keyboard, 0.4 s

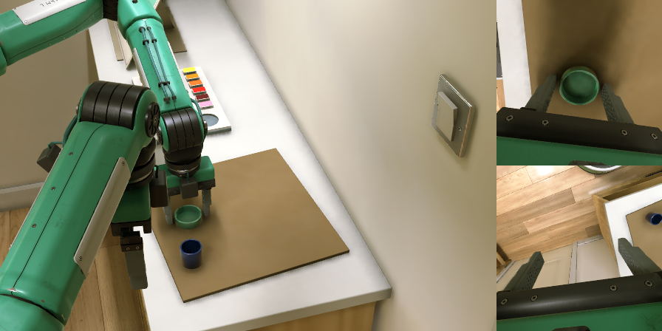R -150 647 650, 0 100 0, -13 0 99, 110. L -131 946 1045, 0 100 1, 95 0 30, 67. Camera 974, -1 62 79, 100 1 0

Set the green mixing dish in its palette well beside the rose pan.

L> w1 x20
